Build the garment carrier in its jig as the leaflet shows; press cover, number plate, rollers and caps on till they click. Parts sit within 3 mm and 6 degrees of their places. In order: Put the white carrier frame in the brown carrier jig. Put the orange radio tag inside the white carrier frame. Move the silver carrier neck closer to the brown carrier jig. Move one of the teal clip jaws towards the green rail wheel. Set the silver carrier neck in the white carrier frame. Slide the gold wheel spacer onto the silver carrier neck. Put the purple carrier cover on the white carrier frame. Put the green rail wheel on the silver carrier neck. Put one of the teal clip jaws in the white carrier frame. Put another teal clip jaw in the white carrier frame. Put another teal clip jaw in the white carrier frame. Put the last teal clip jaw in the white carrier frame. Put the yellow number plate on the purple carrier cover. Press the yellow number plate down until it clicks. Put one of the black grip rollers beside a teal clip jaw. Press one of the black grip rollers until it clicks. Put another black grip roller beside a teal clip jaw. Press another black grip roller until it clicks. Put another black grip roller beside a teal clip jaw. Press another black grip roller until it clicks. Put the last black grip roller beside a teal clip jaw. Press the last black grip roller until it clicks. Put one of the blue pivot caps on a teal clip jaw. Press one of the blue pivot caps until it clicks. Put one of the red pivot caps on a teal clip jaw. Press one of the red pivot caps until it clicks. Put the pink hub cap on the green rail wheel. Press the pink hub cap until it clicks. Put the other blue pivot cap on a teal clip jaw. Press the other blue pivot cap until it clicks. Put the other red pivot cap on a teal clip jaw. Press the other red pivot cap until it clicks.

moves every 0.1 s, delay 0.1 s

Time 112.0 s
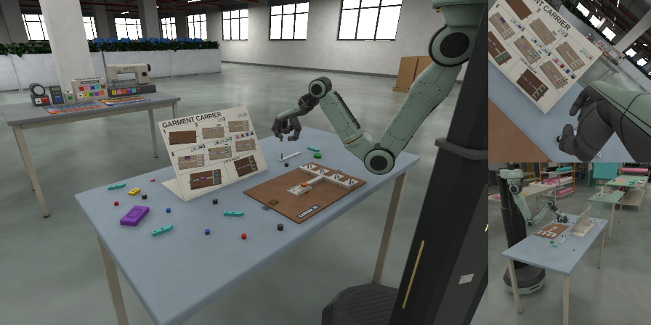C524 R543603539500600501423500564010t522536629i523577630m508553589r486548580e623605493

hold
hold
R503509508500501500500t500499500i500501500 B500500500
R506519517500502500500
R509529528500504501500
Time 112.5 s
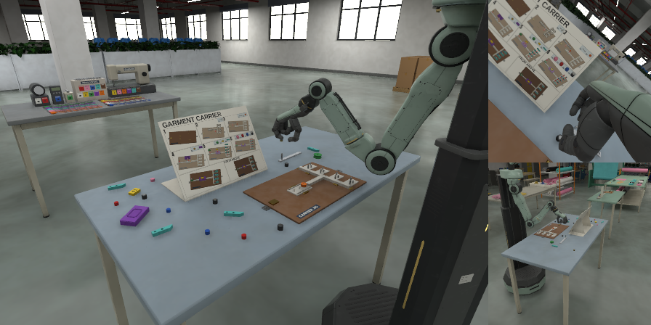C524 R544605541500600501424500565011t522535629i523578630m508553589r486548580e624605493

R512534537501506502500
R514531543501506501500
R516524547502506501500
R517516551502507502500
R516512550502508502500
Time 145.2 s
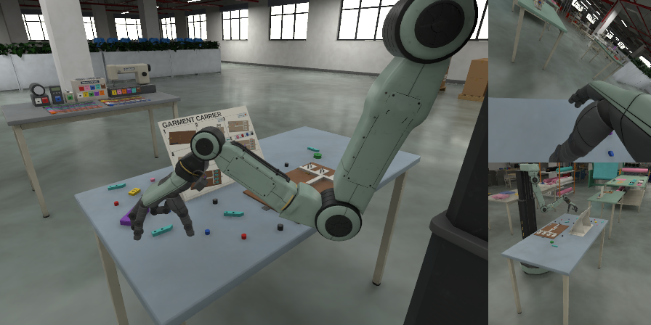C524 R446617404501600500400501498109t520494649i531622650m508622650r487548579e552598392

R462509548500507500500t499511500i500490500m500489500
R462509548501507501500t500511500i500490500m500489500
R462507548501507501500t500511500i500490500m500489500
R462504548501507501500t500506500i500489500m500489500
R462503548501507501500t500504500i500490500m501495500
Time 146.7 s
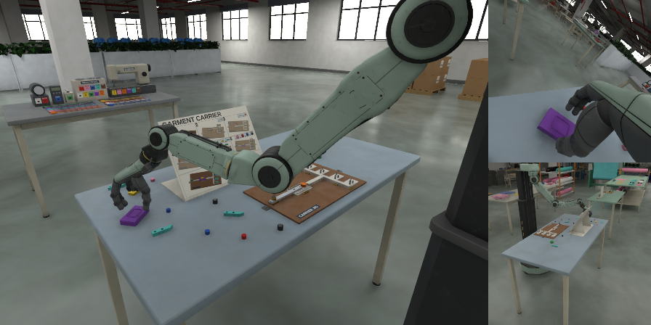C524 R409626449500600500402500520062t519516649i531597650m508597650r487548579e518579413

R500512497
R500513499
R500511500
R500507500
R500503500
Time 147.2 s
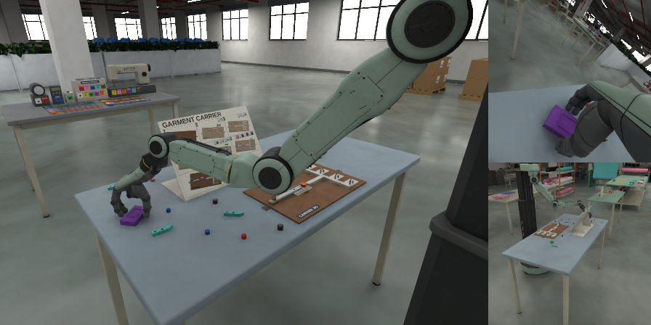C524 R409632448500600500402500520063t519515649i531597650m508597650r487548580e518579413

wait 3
Rt500502500i500498500m500498500
Rt500506500i500495500m500495500
hold
Ri500495500m500495500
Rt500504500i500495500m500495500
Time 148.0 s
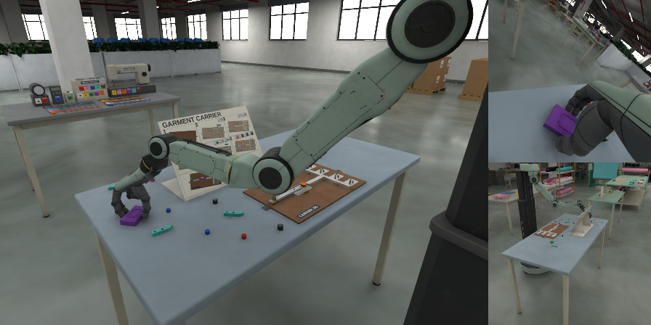C524 R409633448500600500402500520055t519519649i531593650m508593650r487548580e519579413

Rt500504500i500495500m500495500
Rt500499500i500495500m500495500
Rt500504499i500499499m500499499
Rt501512498i500496499m500496499r500500497
Rt502521496i499494499m500494498r500500496
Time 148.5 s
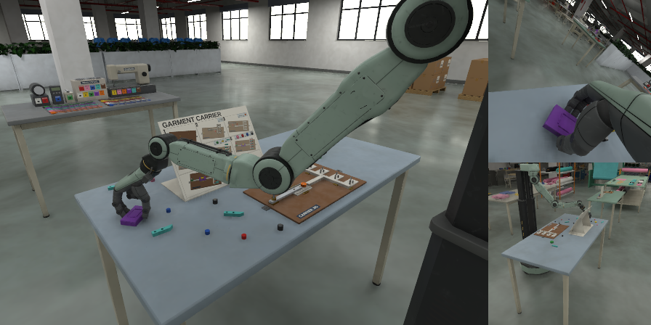C524 R409633448500600500402500520049t519520649i531589650m508589650r487548580e519579413

R501499500500499500500i499492499m500492498
R502496499500495500500t501519497i499489499m499490498r500500496
R504493498500489500500
R507494496500480500500i499489498r500500497
R510498494500472500500i499490498r500501497
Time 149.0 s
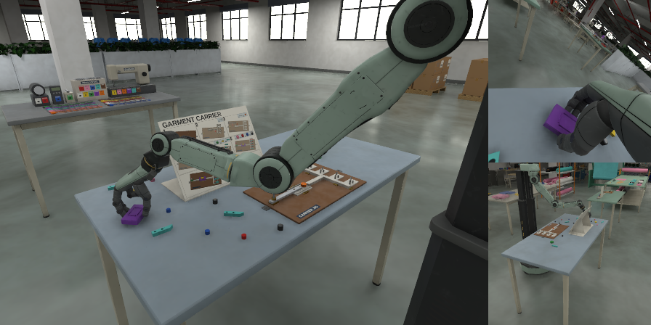C524 R410631447500600500400500507046t520523649i531588650m508588650r487548574e519579414

R511498493500468500500
R511495492499467500500t501520496r500501497
R512494492499466499500
R512494492499465499500r500501497
R512495493499465499500
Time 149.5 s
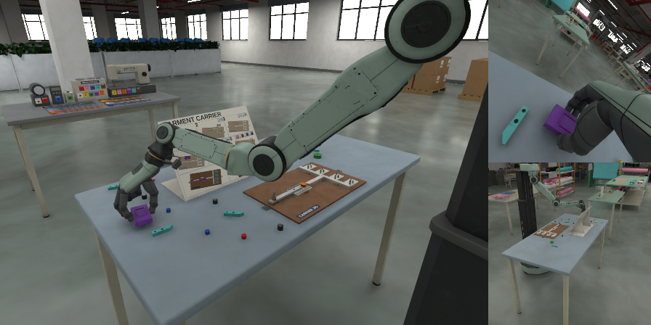C524 R417629443500600501415500447046t519522649i530588650m508588650r487550570e516574421

R512498493499466500500
R509501494499473500500r500502499
R507504495500481499500
R504507497500490499500
R502510499
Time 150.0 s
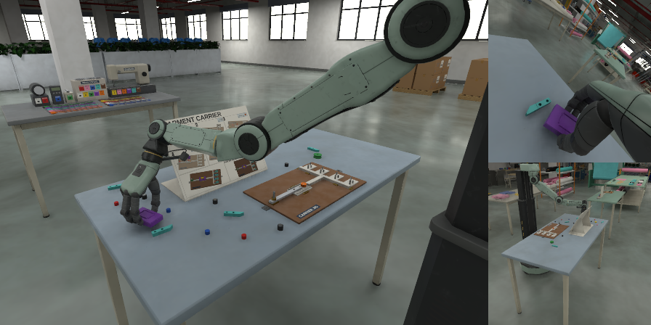C524 R422630440500600500451500413046t519522649i530588650m508588650r487552567e507563427

R500509500
R500506500500500500500
R500503500
hold
hold
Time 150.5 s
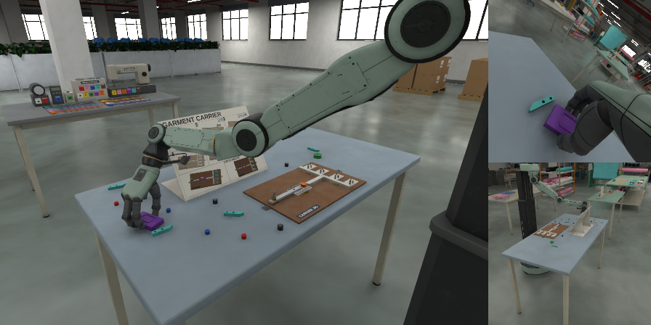C524 R422633440500600500452500412046t519522649i530588650m508588650r487552567e506561428

R500500500t501512498i500494499m500495498
Rt500502500i500499500m500499500
Rt500499500i500501500m500501500
hold
Rt500499500i500501500m500501500
Ri500501500m500501500
Rt500496500i500504500m500504500
R500498500t500493500i500508500m500507500r500498505
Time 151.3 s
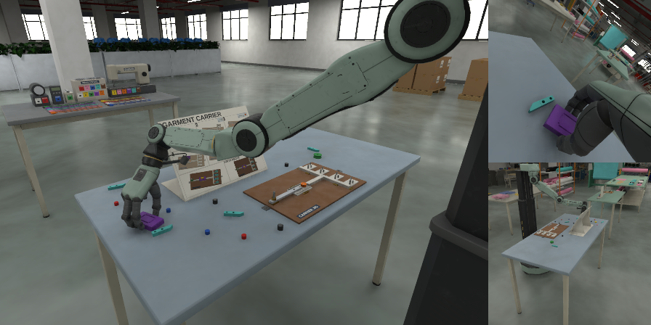C524 R422633440500600500452500412051t519520649i531590650m508590650r487552567e506561427

R500490500500502500500t500495500i500506500r500498506
R500482500500506500500t500498500i500504500r500499506
R501487500500515500500r500499506
R501496500500524500500r500499506
R501500500500530500500r500498505
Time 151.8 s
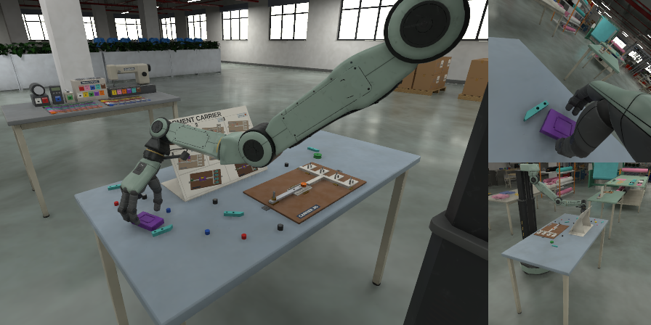C524 R422628440500600500438500422063t519515649i531597650m508597650r487550575e510567425

R500499500500533500500
R500499500500535500500
R500498500500535500500
R500498500500535501500
R500498500501534501500
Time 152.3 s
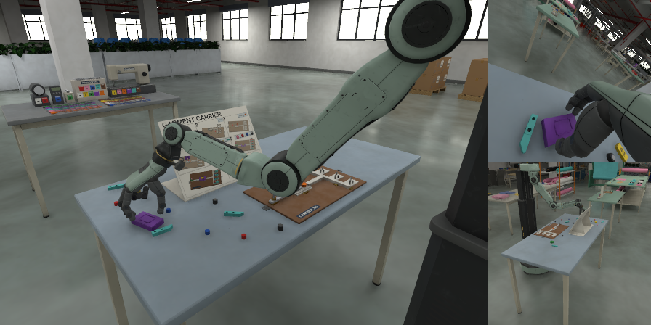C524 R422627440500600500403500476063t519515649i531597650m508597650r487548579e524582415

R500498500501532500500
R500498499500531500500
R500498500500532500500
R500498500501532499500
R500499500501532499500
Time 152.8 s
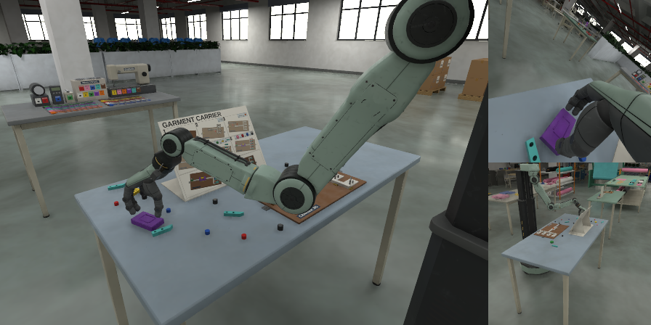C524 R422625440500600500407500538063t519515649i531597650m508597650r487548579e531588405

R500500500500532500500
R500499500500533500500
R500499500501534499500
R499500500501535499500
R499500499500536499500
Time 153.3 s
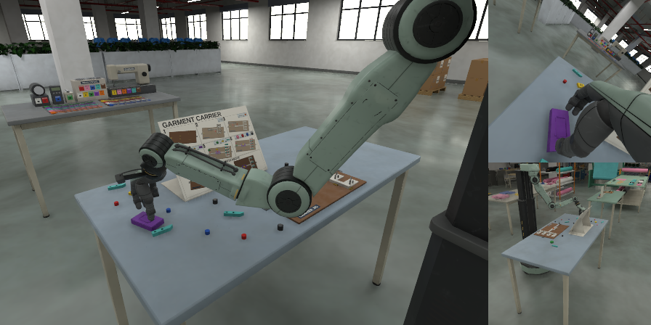C524 R422625440499600500448500586063t519515649i531597650m508597650r487548579e525586399

R500500500500537499500
R500500500500538499500
R500500500500536499500
R500500500500533499500
R500500500500530499500
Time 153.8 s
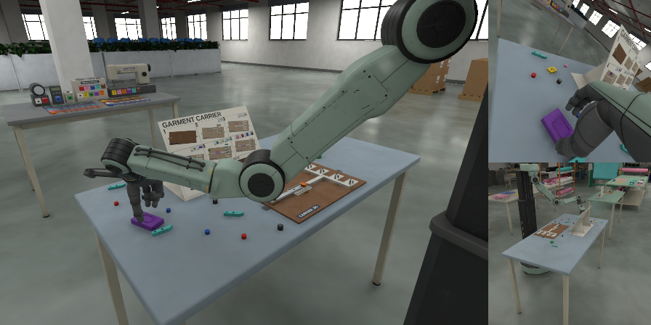C524 R422625440499600500516500599063t519515649i531597650m508597650r487548579e509575397

R500502500500525499500
R500503500500518499500
R501502500499509499500
R500500500499503500500
hold
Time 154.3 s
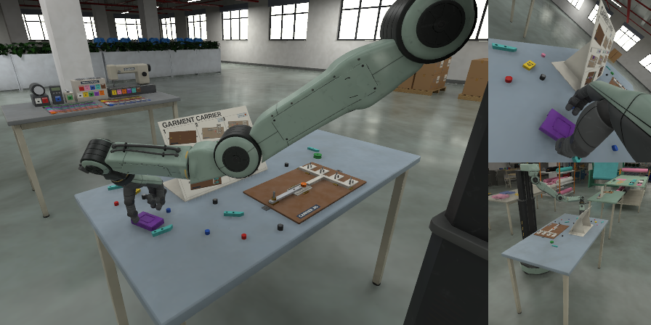C524 R422626440500600500548500588063t519515649i531597650m508597650r487548579e496561399

hold
R500509501
R500518501
R501517501
R500510500
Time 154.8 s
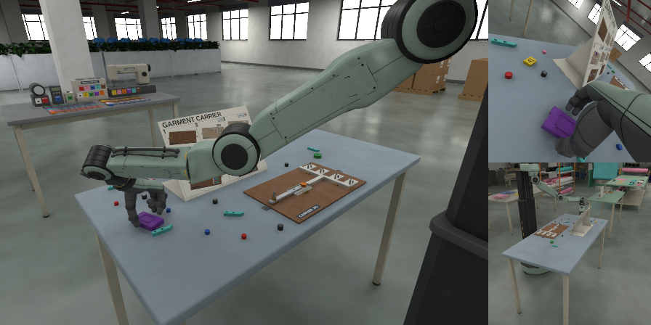C524 R422631441500600500548500588063t519515649i531597650m508597650r487548579e495559399

R500505500
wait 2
Rt500502500i500498500m500498500
Rt500505500i500495500m500495500
Rm500495500
Rt500505500i500495500m500495500
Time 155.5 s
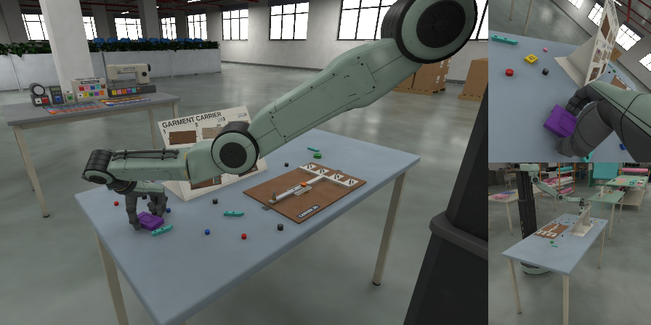C524 R422633441500600500548500588060t519516649i531595650m508595650r487548579e495559399

Rt500504500i500495500m500495500
Rt500504500i500495500m500495500
Rt500499500i500494500m500495500
Rt500503499i500498499m500498499
Rt501511498i500496499m500496498r500500498
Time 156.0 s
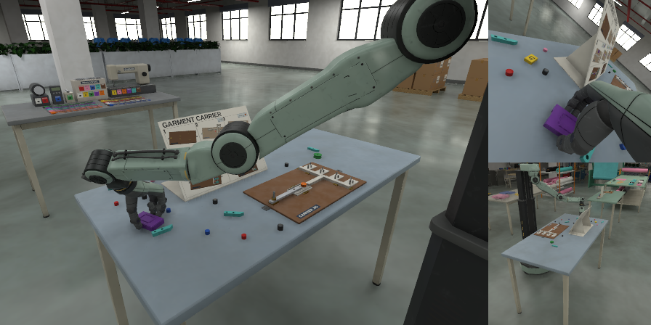C524 R422633441500600500548500588049t519520649i531588650m508589650r487548579e495559399

Rt502520497i499494499m500494498r500500496
R501498500t502521497i499492499m500492498
R503487502i499490499m500491498r500500496
R506478505500498500500i499489498m500490497r500500497
R513480510500496500500r500500497
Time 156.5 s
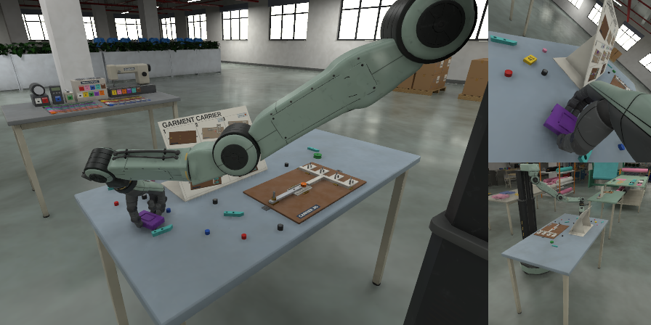C524 R423631441500600500548500588047t520523649i531589650m508589650r487548575e496560399

R520487514500495500500t501519496r500501497
R522490516500494500500
R523491517500493499500r500501497
R529494520500492499500
R535497524500490500500r500501497
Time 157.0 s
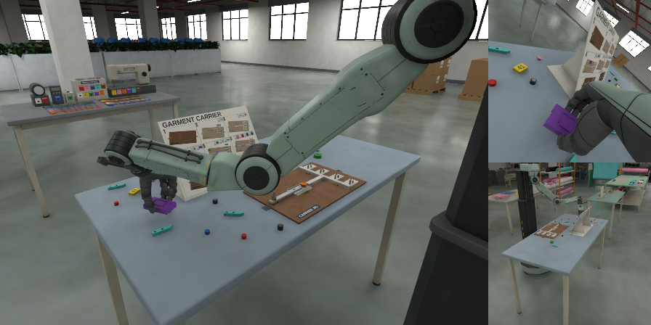C524 R433622448500600500539500592046t520522649i531588650m508588650r487549571e509574401

R541499526501489500500
R546499527501488500500
R549500528500487499500r500502499
R551500528500486499500
R553500527501486500500
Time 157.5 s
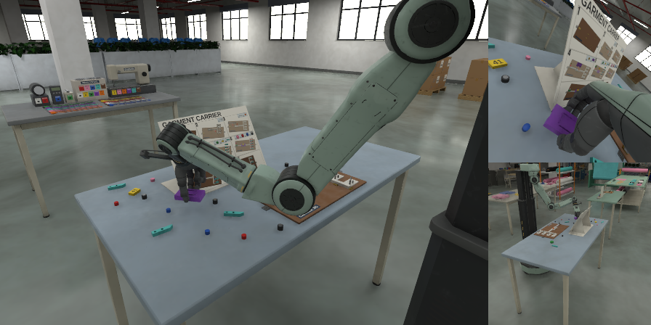C524 R456621463500600500517500598046t519522649i531588650m508588650r487551568e532589404

R555500525501486500500
R556500523500485500500
R556501522500485500500
R555501521501486499500
R553500518501486499500
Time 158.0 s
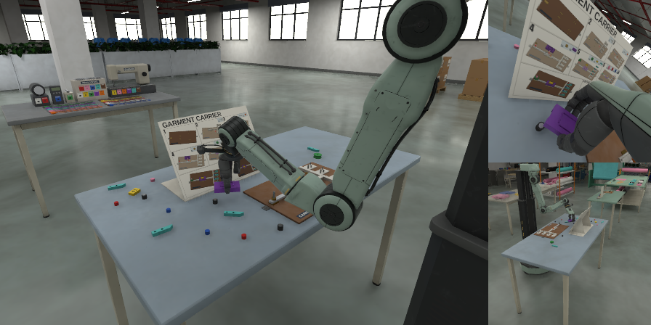C524 R486621477499600500489500599046t519522649i531588650m508588650r487552567e558598401

R552500516500486500500
R550500514500487500500
R548500512501488499500
R546500511501488499500
R545500509500488499500
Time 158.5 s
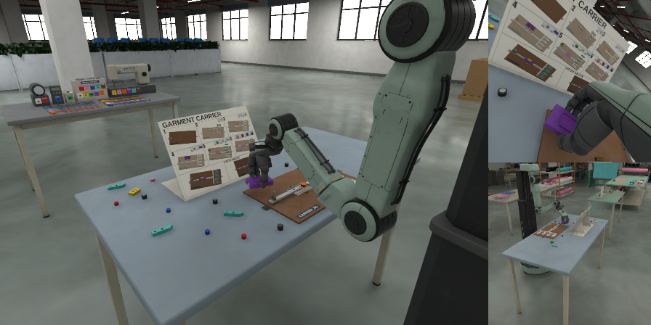C524 R515621485499600500463500593046t519522649i531588650m508588650r487552567e573601393

R545501508500488499500
R545501508500488499500
R546501507500488499500
R542503506500489499500
R533507504500491499500
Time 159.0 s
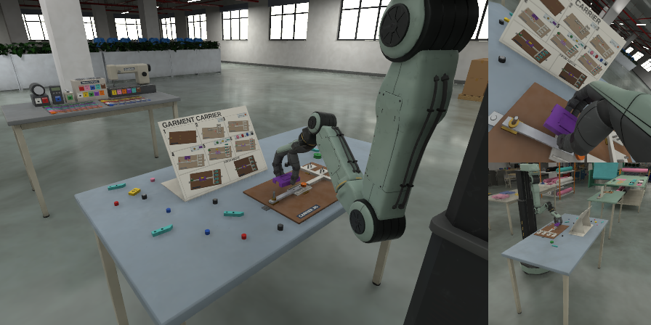C524 R540622490500600500442500582046t519522649i531588650m508588650r487552567e576601391

R522508503500493499500
R510504501
hold
R500500500
R500500500
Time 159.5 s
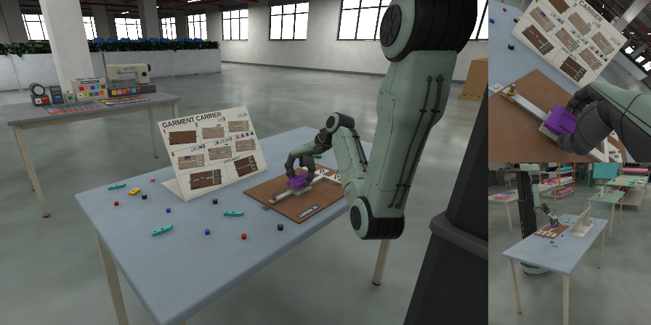C524 R551624491500600500434500575046t519522649i531588650m508588650r487552567e576601393

R500501500
R500503500
R500505500499500501500
R500506500
R500505500
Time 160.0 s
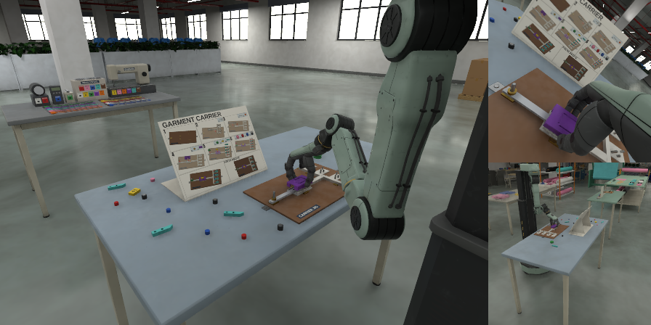C524 R551626491500600499434500575046t519522649i531588650m508588650r487552567e576601392

R500505500
R500505500
R500505500
R500505500
R500504500
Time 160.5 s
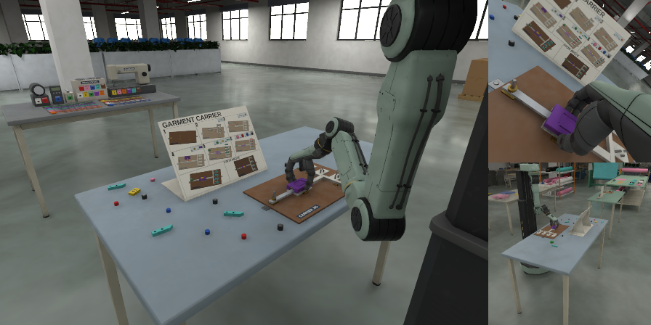C524 R551629491499600499434500575046t519522649i531588650m508588650r487552567e576601391

hold
hold
hold
R500504500t502529493i499485497m499486496r500499501
R500509500t503535490i498482495m499483495
R500512499t503537490i498482496m499483495
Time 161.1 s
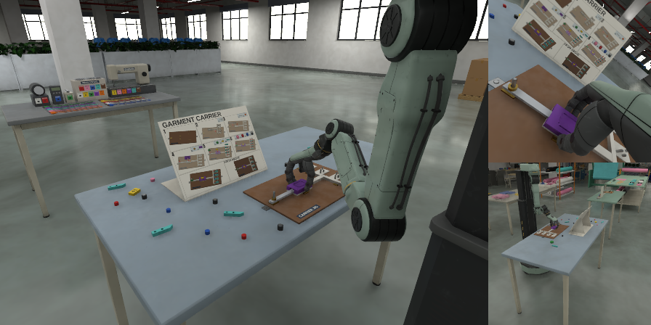C524 R551630491499600500434500575046t519522648i531587650m508588649r487552567e576601391

R500515499
R500515500m499483495r500501499
hold
hold
R500508500t501519497i499491499m500491498
R500502500t500501500i500500501m501500500r500499501
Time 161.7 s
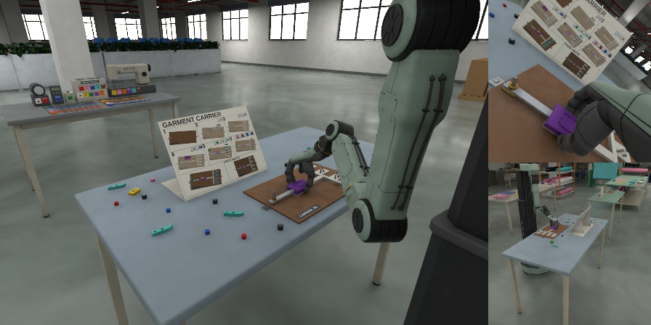C524 R551630491499600500434499575045t519522648i531587650m508587649r487552567e576601391

R500501500t500499500i500501500m500501500
hold
Rt500500499i500501499m500501500
Rm500501500
Rt500496500i500505500m500505500
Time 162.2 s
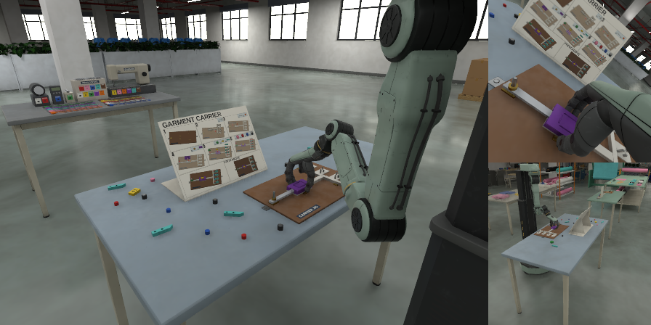C524 R551630491499600499434500575050t519520648i531589650m508589649r487551568e576601391

R500499500t500493500i500509500m500509500r500498505
R500488500i500508500m500510500r500499506
R502478505500501500500t500498500i500504500m500505500r500499506
R510481523500503500500m500501500r500499507
R518488542500505500500m500499501
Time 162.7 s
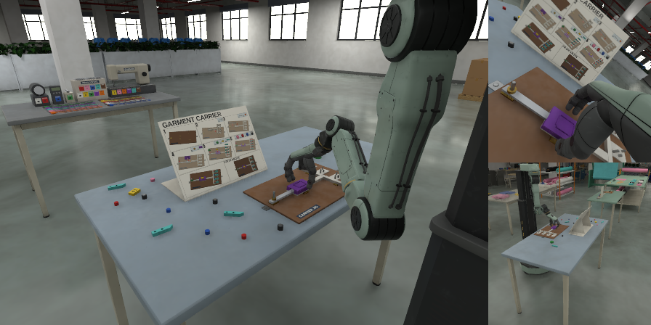C524 R551625492499600500435500576065t519513648i531598650m508599649r487550574e576601393

R523495552500506500500r500499504
R524498554500506499500
R524499553500506499500m500499500r500500501
R523499552501506500500
R523500552501506500500
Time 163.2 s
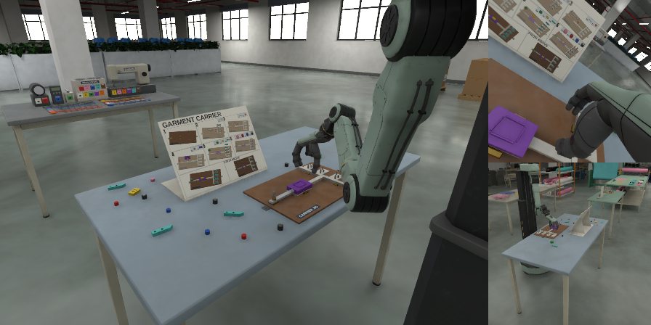C524 R563622519500600499443501582064t519515648i531598650m508598650r487548579e579596418

R523500552501507499500
R524500553502507499500
R523500553502506499500
R522500550501506500500
R521500548501506500500
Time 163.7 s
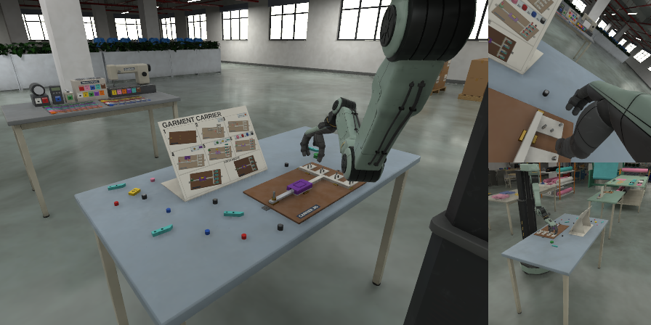C524 R576622548500600499453501588064t519515648i531598650m508597650r487548580e584585441

R519501544502505499500
R517503538502505499500
R516504534502505499500
R513508529
R509513522501502500500
